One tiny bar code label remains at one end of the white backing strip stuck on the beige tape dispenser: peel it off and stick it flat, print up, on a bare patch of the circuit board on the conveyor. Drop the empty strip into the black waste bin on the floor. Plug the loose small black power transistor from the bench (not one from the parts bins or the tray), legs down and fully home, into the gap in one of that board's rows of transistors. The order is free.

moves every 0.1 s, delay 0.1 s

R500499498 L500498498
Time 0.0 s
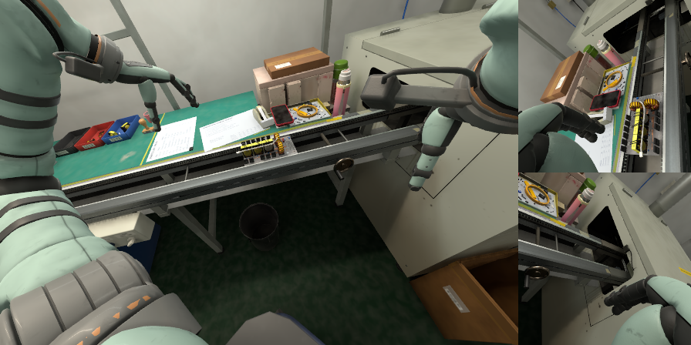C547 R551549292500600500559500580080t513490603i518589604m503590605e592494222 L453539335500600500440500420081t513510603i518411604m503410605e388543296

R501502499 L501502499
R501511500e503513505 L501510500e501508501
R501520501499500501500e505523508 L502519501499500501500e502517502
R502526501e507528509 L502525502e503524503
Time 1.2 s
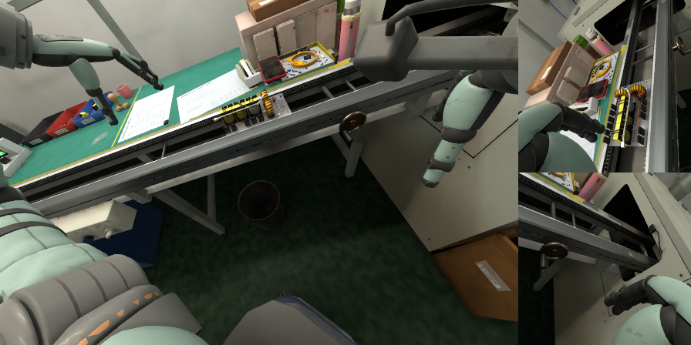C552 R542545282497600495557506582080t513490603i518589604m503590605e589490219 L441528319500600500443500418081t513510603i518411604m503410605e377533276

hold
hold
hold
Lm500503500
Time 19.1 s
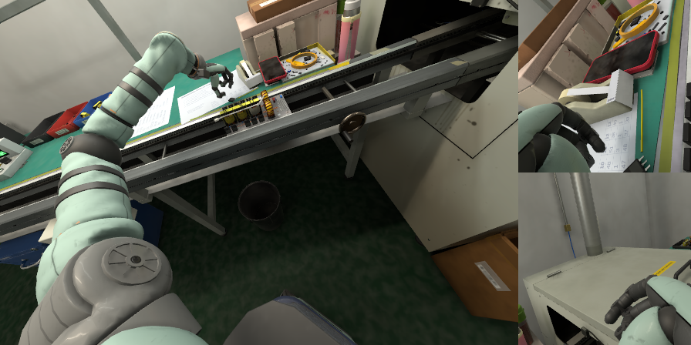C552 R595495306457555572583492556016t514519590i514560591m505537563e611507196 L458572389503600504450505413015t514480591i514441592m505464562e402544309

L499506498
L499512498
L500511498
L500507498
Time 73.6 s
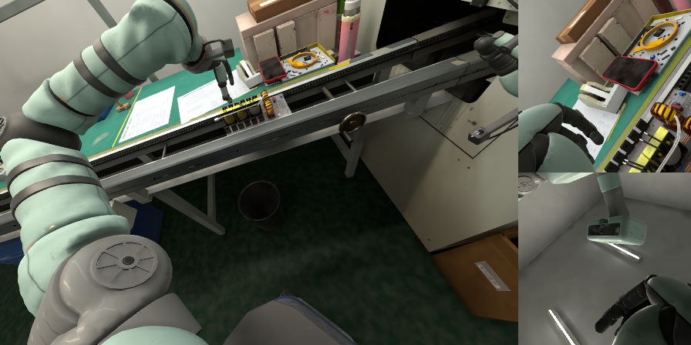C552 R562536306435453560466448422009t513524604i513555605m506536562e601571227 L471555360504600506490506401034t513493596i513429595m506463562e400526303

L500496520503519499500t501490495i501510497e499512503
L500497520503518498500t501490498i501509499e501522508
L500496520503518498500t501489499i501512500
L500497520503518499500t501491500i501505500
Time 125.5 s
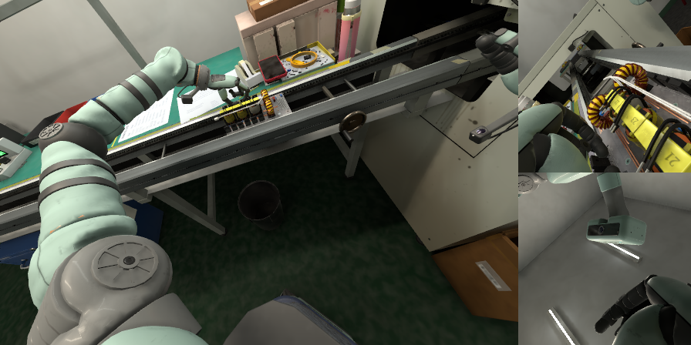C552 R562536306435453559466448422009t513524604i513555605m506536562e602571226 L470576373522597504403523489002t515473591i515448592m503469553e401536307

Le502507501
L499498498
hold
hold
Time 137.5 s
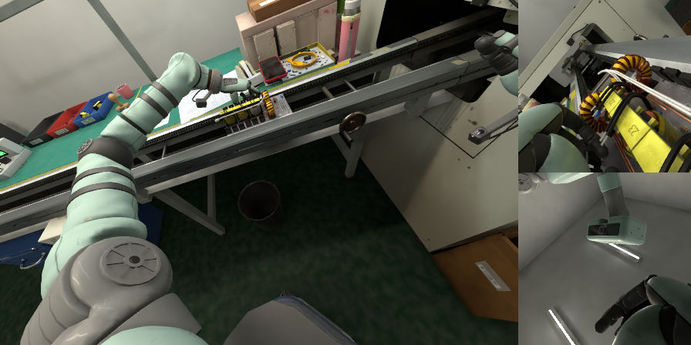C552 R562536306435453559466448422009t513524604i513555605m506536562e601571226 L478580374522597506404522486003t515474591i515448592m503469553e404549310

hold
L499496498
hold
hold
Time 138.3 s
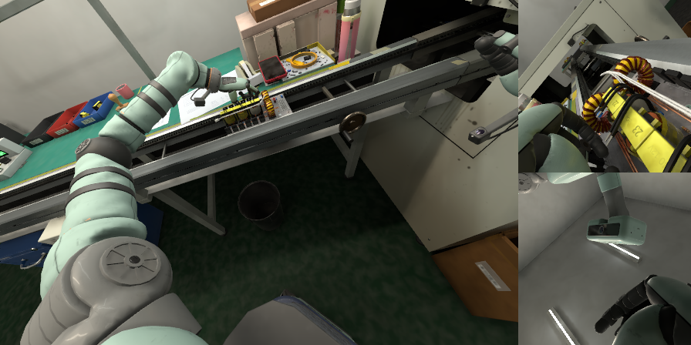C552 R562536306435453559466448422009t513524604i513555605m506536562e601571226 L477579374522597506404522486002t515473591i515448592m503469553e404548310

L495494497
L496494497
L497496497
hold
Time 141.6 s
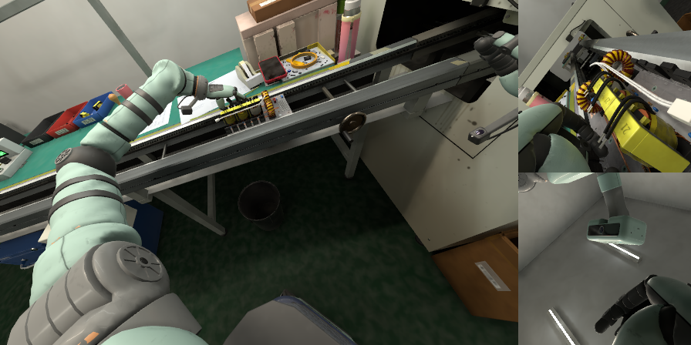C552 R562536306435453559466448422009t513524604i513555605m506536562e601571227 L466580372519598509403521484006t515476590i515445592m503468555e397547304

Lm501497505
L500498498
Lm500498503
hold
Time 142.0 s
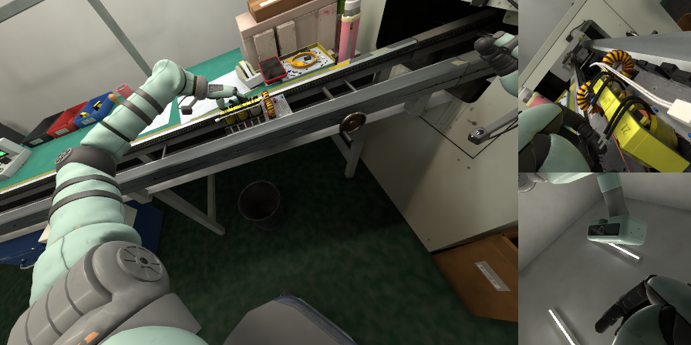C552 R562536306435453559466448422009t513524604i513555605m506536562e601571227 L466580372520598509403521484010t515477590i515444592m505465561e397547304

hold
L500499497501499502500m500499502
hold
L500498497501500501500
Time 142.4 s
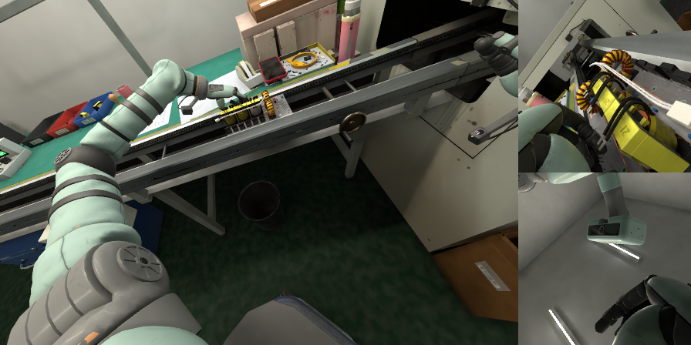C552 R562536306435453560466448422009t513524604i513555605m506536562e601571227 L466581371518598510403519484011t515477590i515444592m505464563e397546304

L500498497m500500499
L501498497
hold
L501499497
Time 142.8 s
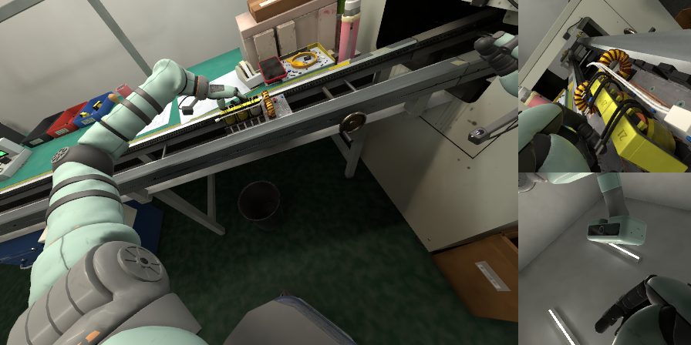C552 R562536306435453559466448422009t513524604i513555605m506536562e601571226 L467581371517598510403519484011t514477590i515444592m505463562e397546304

hold
hold
hold
hold
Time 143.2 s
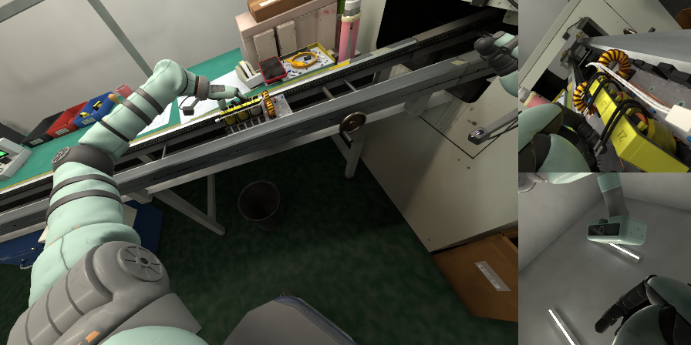C552 R562536306435453559466448422009t513524604i513555605m506536562e601571226 L467581371517598510403519484011t514477590i515444592m505463562e397546304

L500498498500500499500
L501498498
L501498497502500498500
L501499497503499497500
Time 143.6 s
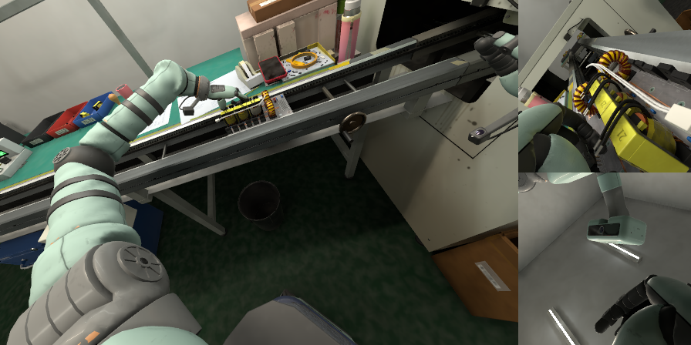C552 R562536306435453560466448422009t513524604i513555605m506536562e601571226 L468581371518598510403520484011t514477590i515444592m505463562e396547304

L500499498503499496500
L499500498503500496500t500501500
L499501498502500497500
L499501498501499498500
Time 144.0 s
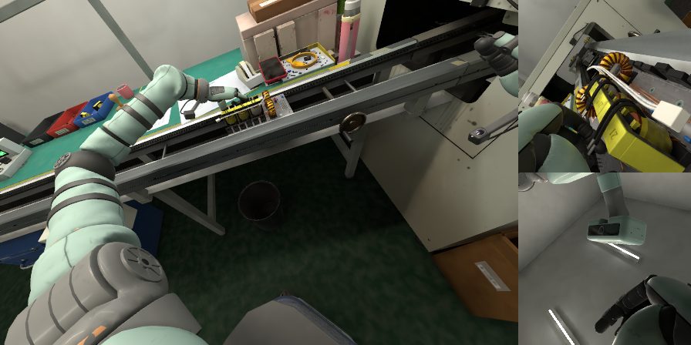C552 R563536306435453559466448422009t513524604i513555605m506536562e601571227 L468581371524596515405526485011t514477590i515444592m505463562e395550302

Lt501501501
L500501499500500499500
hold
Lt502501501
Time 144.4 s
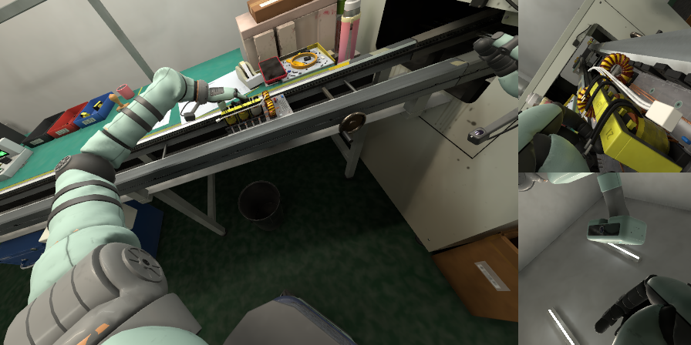C552 R562537306435453559466448422009t513524604i513555605m506536562e601571227 L468581371525596515405527485011t513477590i515444592m505463562e395550302

hold
hold
L499500499499500500500
L499498499498501501500
L500497500496501502500
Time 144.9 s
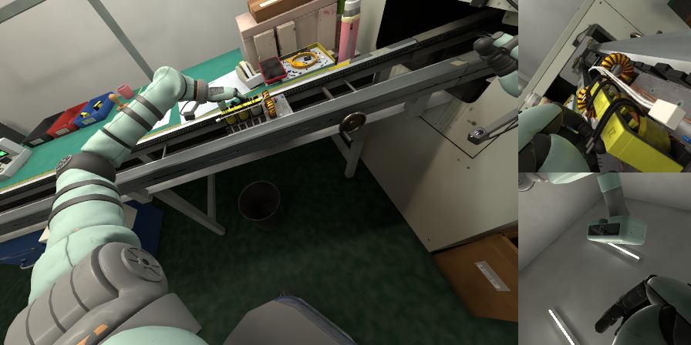C552 R562537306435453560466448422009t513524604i513555605m506536562e601571227 L468581371524596514405526484011t514477590i515444592m505463562e395550303

L500496500496501503500
L500496499498500502500t501501501
L499497498499500501500t500501500
Lt499500500
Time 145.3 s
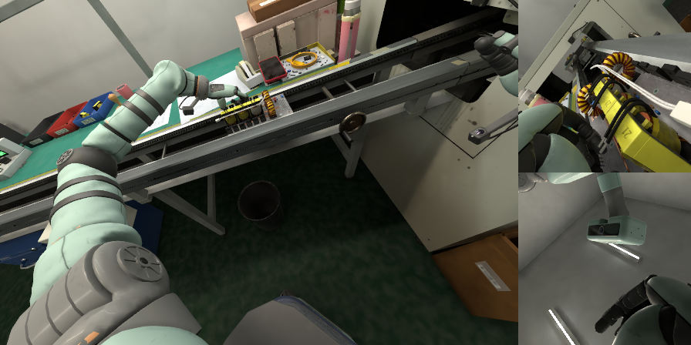C552 R562536306435453559466448422009t513524604i513555605m506536562e601571227 L468580371521597509404522484012t515478591i515444592m505463562e397548304

Lt499499499
hold
L500498498
hold
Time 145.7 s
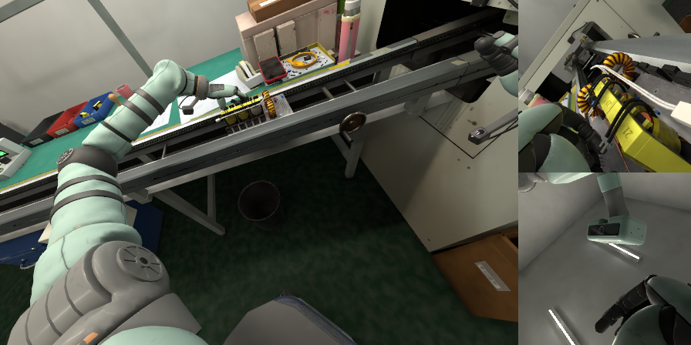C552 R562536306435453559466448422009t513524604i513555605m506536562e601571226 L468580371521597509404522484012t515478590i515444592m505463562e397548304

hold
L495498497500500502500
L490499496500500503500
L488499496500500502500
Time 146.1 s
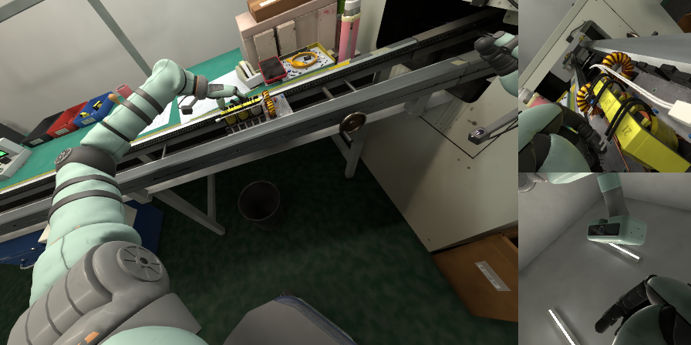C552 R562536306435453559466448422009t513524604i513555605m506536562e601571226 L466580371519598509403520484011t515478590i515444592m505463562e397547304

L489498496
L491499496m500500501e498507498
L494500496e499510499
L497499495e500506500
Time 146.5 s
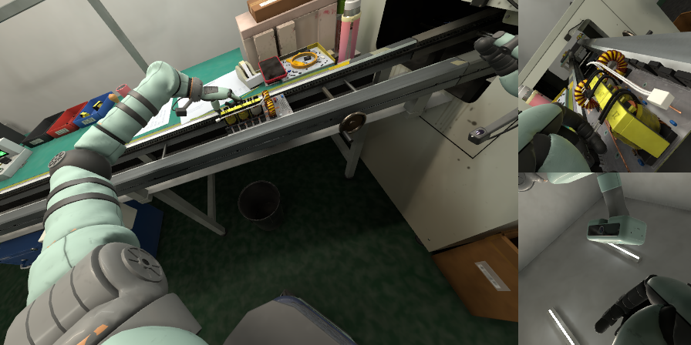C552 R562536306435453559466448422009t513524604i513555605m506536562e602571227 L462580370518598509403519484011t515477590i515444592m505463563e395548302

L500499495e501502501
L500498496e502502502
hold
hold
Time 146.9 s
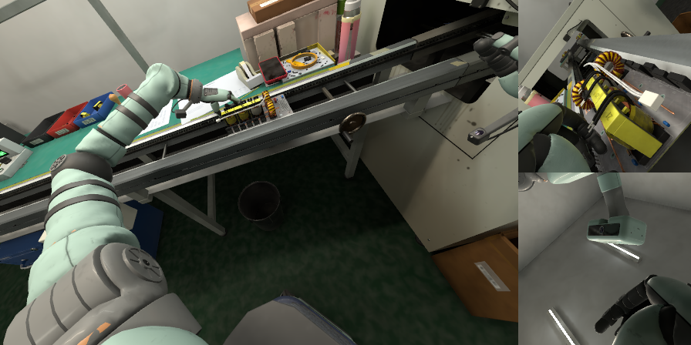C552 R563537306435453560466448422009t513524604i513555605m506536562e601571227 L462581370518598509403519485011t515477590i515444592m505463563e394549302

hold
L501498498
L502498498
L503498498
L503498498
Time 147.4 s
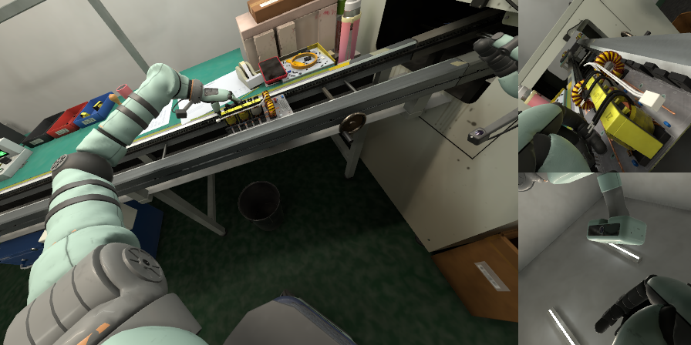C552 R563537306435453560466448422009t513524604i513555605m506536562e601571227 L463581370518598509403519484011t515477590i515444592m505463563e395549302

L502498498
L502498498
hold
hold
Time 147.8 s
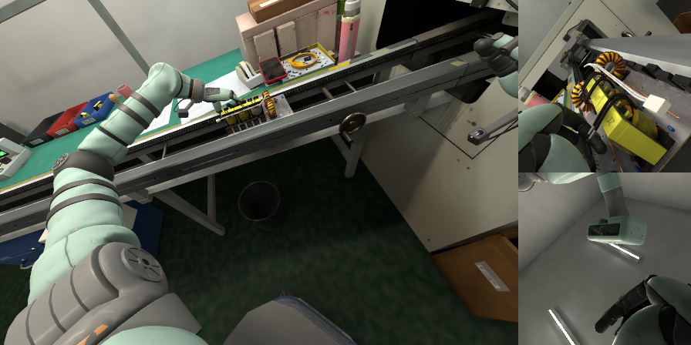C552 R563537306435453560466448422009t513524604i513555605m506536562e601571227 L464581370518598509403519484011t514478590i515444592m505463563e395549302

hold
L501498498
L502498498500500499500
L502498498
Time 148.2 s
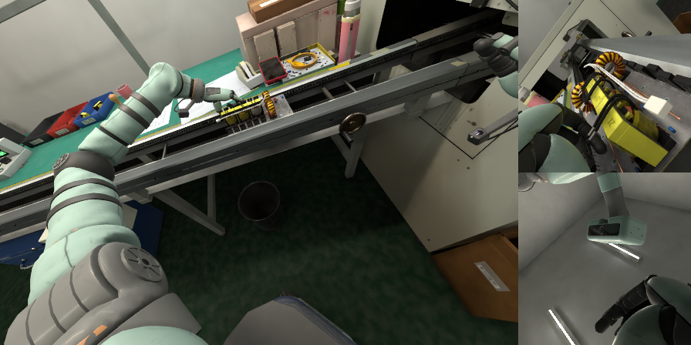C552 R563537306435453560466448422009t513524604i513555605m506536562e601571227 L464581370518598509403519485011t514478590i515444592m505463563e395549303

L502498499
L502497499
L501496500
L501495500
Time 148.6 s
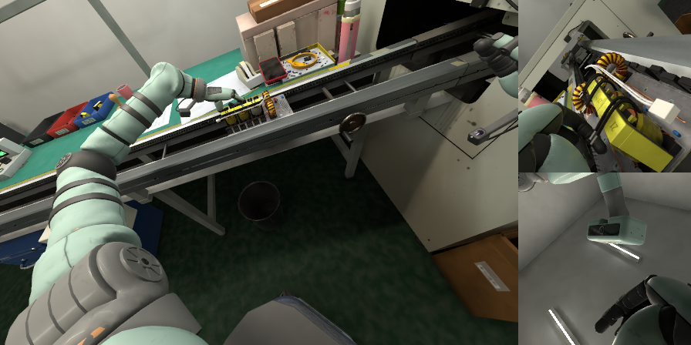C552 R563537306435453560466448422009t513524604i513555605m506536562e601571227 L465581370519598508403520485011t514478590i515444592m505463563e396549303

L501495500500499501500
hold
hold
hold
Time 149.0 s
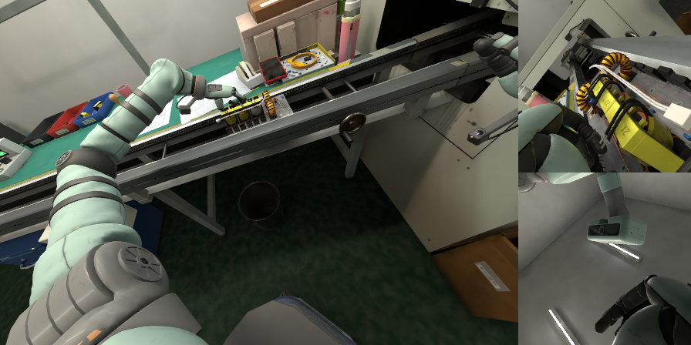C552 R563537306435453560466448422009t513524604i513555605m506536562e601571227 L466580371518598508403519484011t514478590i515444592m505463563e396548304

L496499498
L492499497
L491500496
L493500495
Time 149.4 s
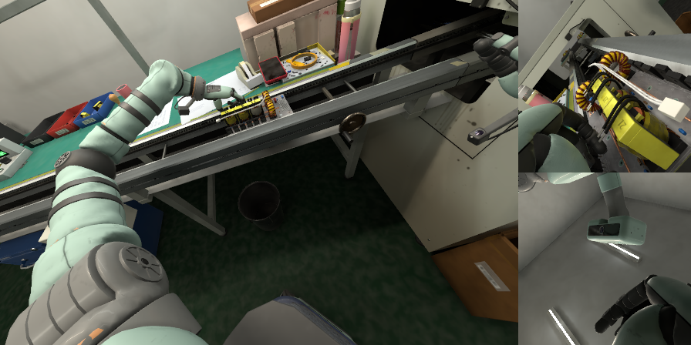C552 R563537306435453560466448422009t513524604i513555605m506536562e601571227 L463580371518598509403519484011t514478590i515444592m505463563e395548303

L496500495
L498500495
L500499495
hold
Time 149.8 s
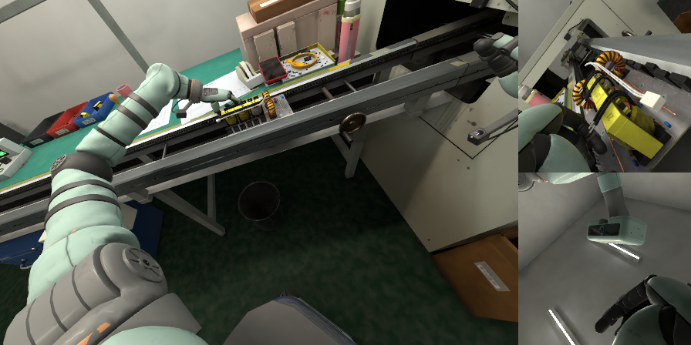C552 R563537306435453560466448422009t513524604i513555605m506536562e601571227 L462581370518598509403519484011t514478590i515444592m505463563e394549302

L500498497
hold
hold
hold
L502498498
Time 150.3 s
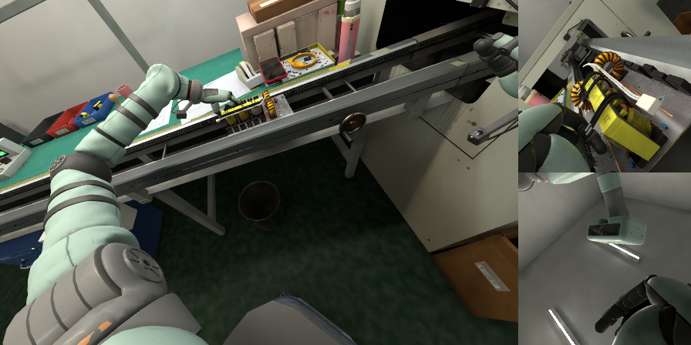C552 R563537306435453560466448422009t513524604i513555605m506536562e601571227 L462581369518598508403519484011t514477590i515444592m505463563e394549301

L503498498
L502498498
hold
hold
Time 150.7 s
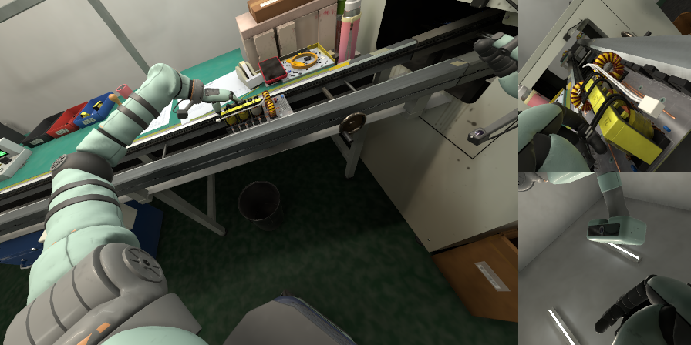C552 R563537306435453560466448422009t513524604i513555605m506536562e601571227 L463581369518598508403519484011t514477590i515444592m505463563e394549302

hold
hold
L501498498t501500501
L502498498
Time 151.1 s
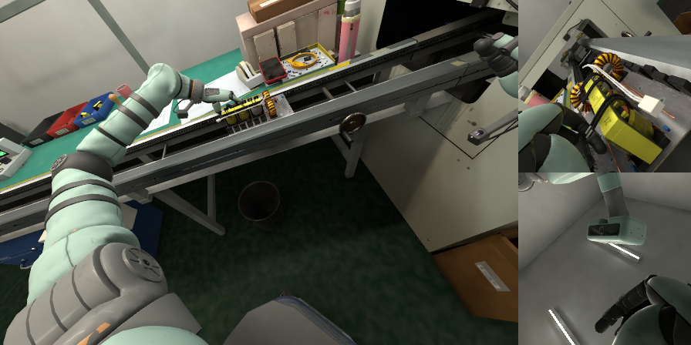C552 R563537306435453560466448422009t513524604i513555605m506536562e601571226 L463581369518598508403519484011t514478590i515444592m505463563e394549302

hold
L501498498t502500500
hold
hold
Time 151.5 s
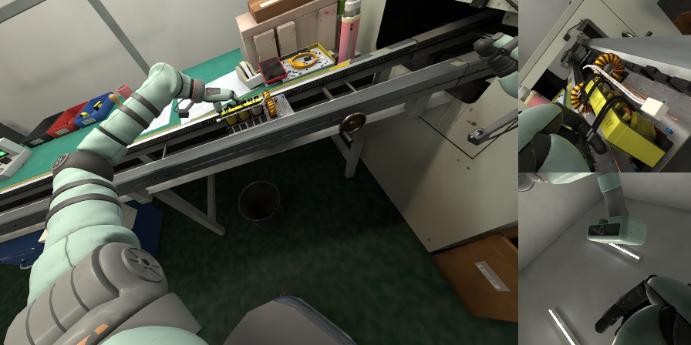C552 R563537306435453560466448422009t513524604i513555605m506536562e601571227 L464581369518598508403519484012t514478591i515444592m505463563e395549302

Lt502499500
L500498497
Lt502499499
hold
Lt502498499
L500496498
L500495498
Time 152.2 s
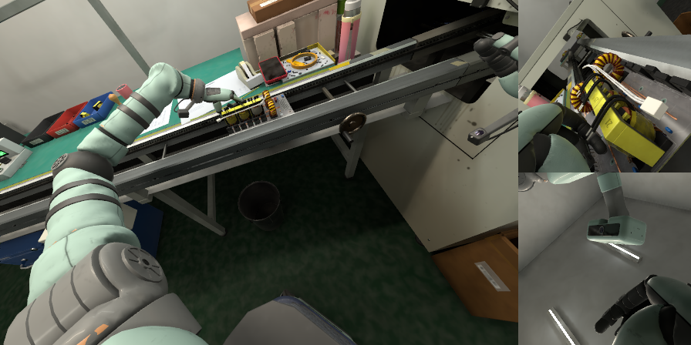C552 R563537306435453560466448422009t513524604i513555605m506536562e602571226 L464581369518598508403519484011t514478590i515444592m505463563e395548302

L500494498
L500495498t499500500
Lt499501500
hold
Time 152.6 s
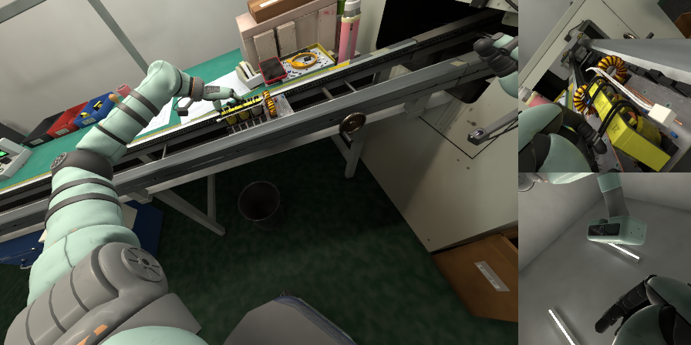C552 R563537306435453560466448422009t513524604i513555605m506536562e601571227 L464580369518598508403519484011t515477590i515444592m505463563e395548302

hold
L499497498
hold
hold
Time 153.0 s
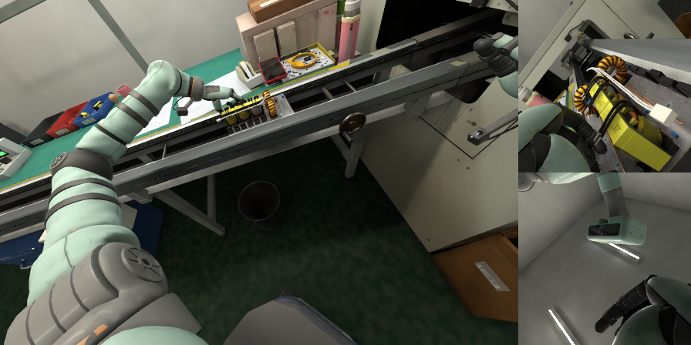C552 R563537306435453560466448422009t513524604i513555605m506536562e601571227 L464579369518598508403519484011t515477590i515444592m505463563e395548302

hold
hold
hold
hold
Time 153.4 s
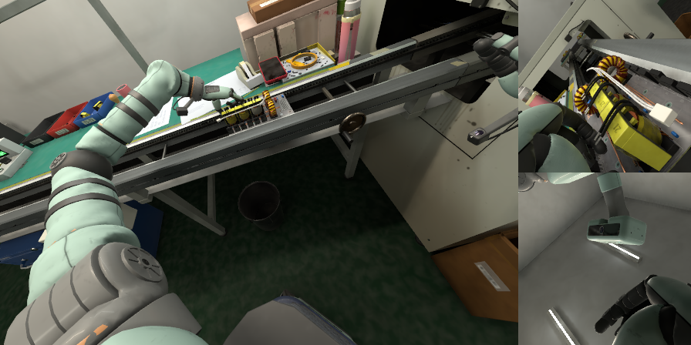C552 R563537306435453560466448422009t513524604i513555605m506536562e601571227 L464580369518598508403519484011t515477590i515444592m505463563e395548302

hold
hold
L500498499
L500499500
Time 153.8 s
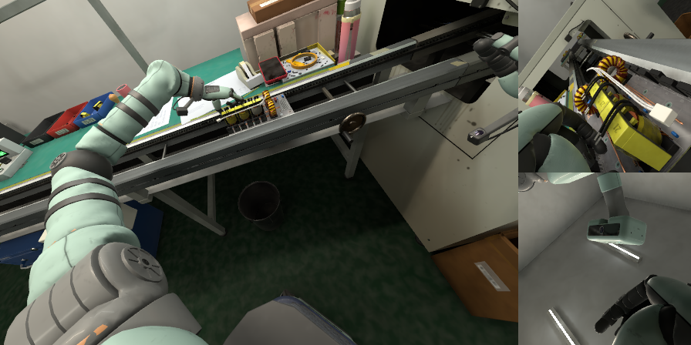C552 R563537306435453560466448422009t513524604i513555605m506536562e601571227 L464580370518598508403519484011t515477590i515444592m505463563e395548303

L500499501
L500500501
L500500500
L501500500
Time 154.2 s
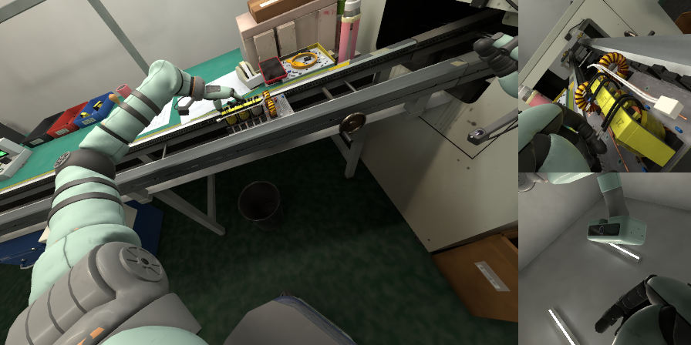C552 R563537306435453560466448422009t513524604i513555605m506536562e601571227 L464580371518598508403519484011t515477590i515444592m505463563e396549303

hold
hold
hold
hold
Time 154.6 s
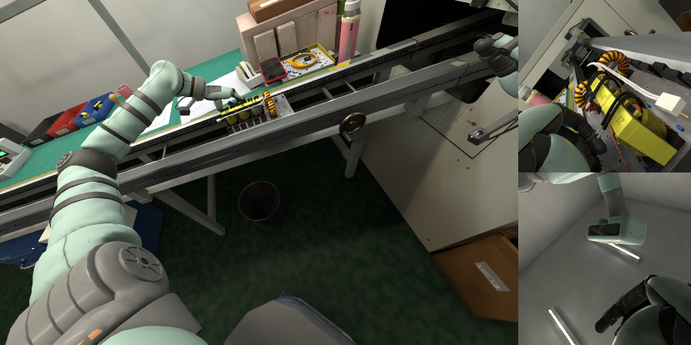C552 R563537306435453560466448422009t513524604i513555605m506536562e601571227 L465581371518598509403519484011t515477590i515444592m505463563e396549304

L501499498
L502499498
L502498497m500500499
L502498497
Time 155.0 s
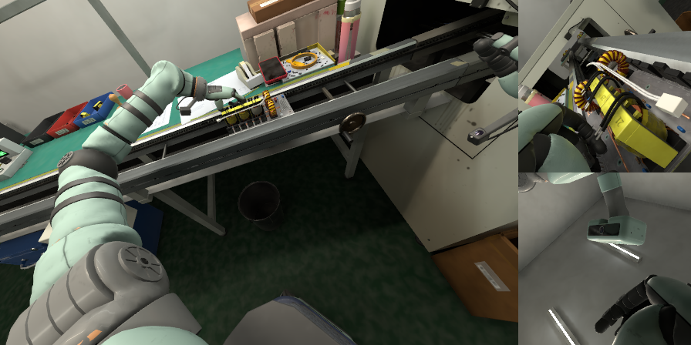C552 R563537306435453560466448422009t513524604i513555605m506536562e601571227 L465581371518598508403519484011t515477590i515444592m505463563e396549304

hold
hold
L500498498m500500501
hold
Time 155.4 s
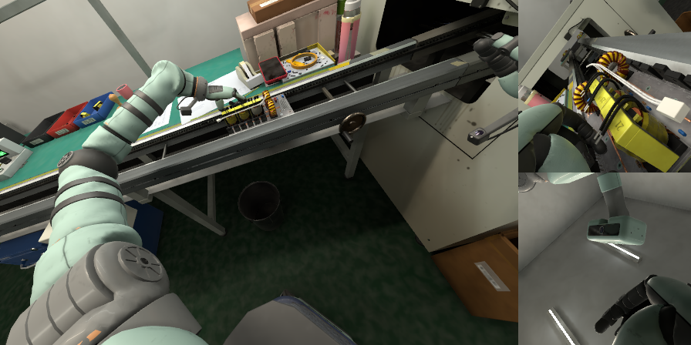C552 R563537306435453560466448422009t513524604i513555605m506536562e601571227 L466581371518598508403519484011t515477590i515444592m505463562e397549304

Lt500500501
hold
hold
hold
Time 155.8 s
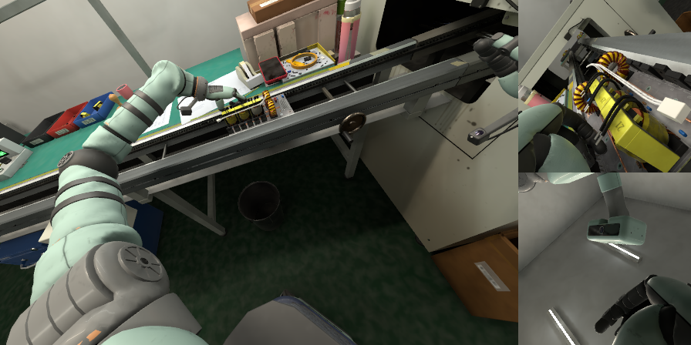C552 R563537306435453560466448422009t513524604i513555605m506536562e601571227 L466581371518598508403519484011t514477591i515444592m505463563e397549304

L500498497
L501498497
L501498497
L501499496
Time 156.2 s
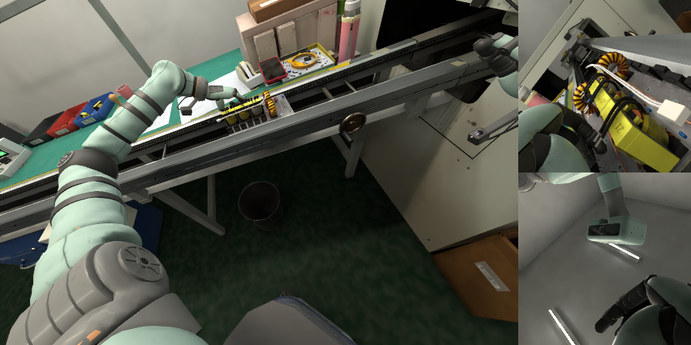C552 R563537306435453560466448422009t513524604i513555605m506536562e601571227 L466581371518598508403519484011t514478591i515444592m505463563e397549304

L501499497t501500500
L501498497
L501498497
Lt502500499
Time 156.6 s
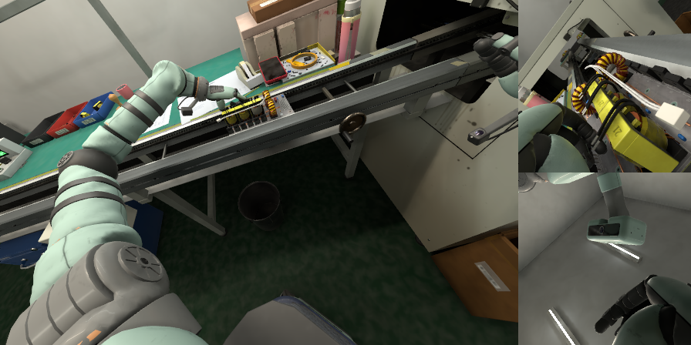C552 R563537306435453560466448422009t513524604i513555605m506536562e601571226 L467581370518598508403519484012t513478591i515444592m505463563e397549304

Lt503500499
hold
hold
hold
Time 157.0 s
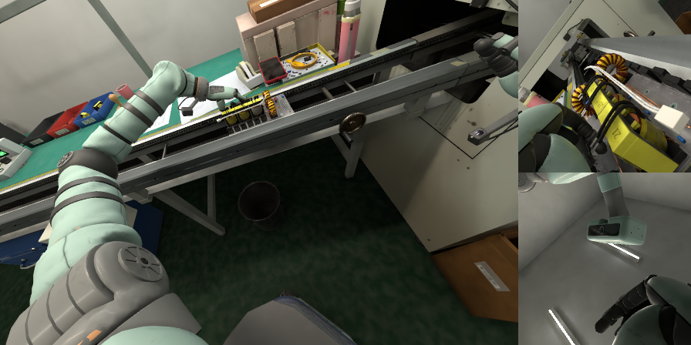C552 R563537306435453560466448422009t513524604i513555605m506536562e601571227 L467581370518598508403519484011t515478590i515444592m505463563e396549304

L500496498t500500501
L499494498
L498492499t499500501
L497492500t499500500
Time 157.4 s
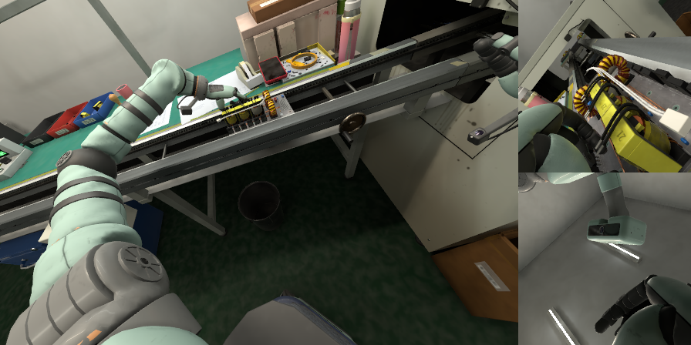C552 R563537306435453560466448422009t513524604i513555605m506536562e601571227 L466579370518598509403519484012t515478591i515444592m505463563e397548304

hold
hold
hold
hold
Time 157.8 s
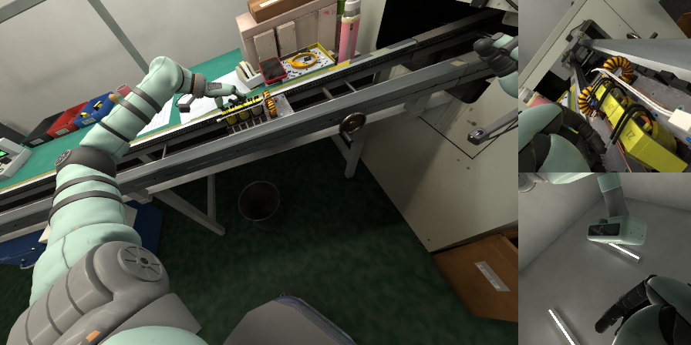C552 R563537306435453560466448422009t513524604i513555605m506536562e601571227 L466579371518598508403519484011t514478591i515444592m505463563e397548304

hold
hold
hold
L500498498
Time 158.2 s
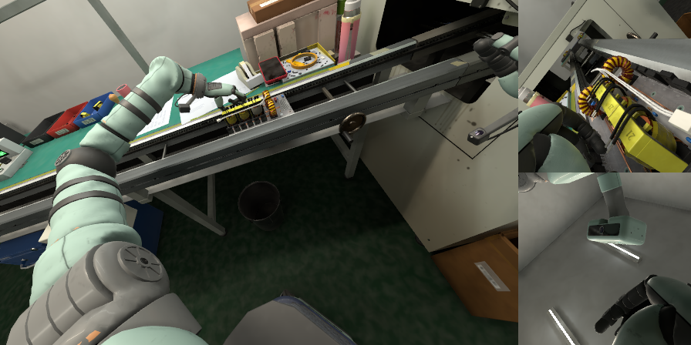C552 R563537306435453560466448422009t513524604i513555605m506536562e601571227 L466579371518598508403519484011t514478591i515444592m505463563e397548304

L501499498
L502501498
L502502497
L502501497
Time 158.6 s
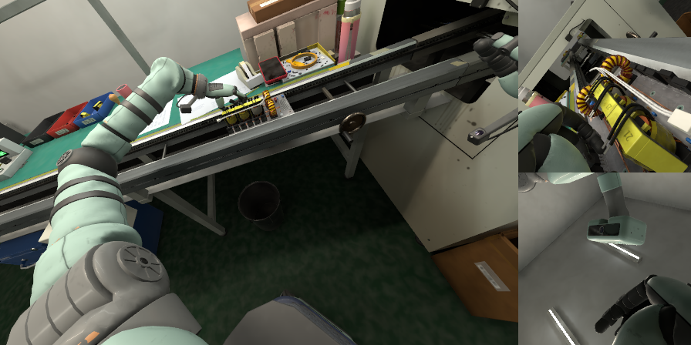C552 R563537306435453560466448422009t513524604i513555605m506536562e601571227 L467580371518598508403519484011t514478591i515444592m505463563e397548304

L502500498
L502500498
L501501498
hold
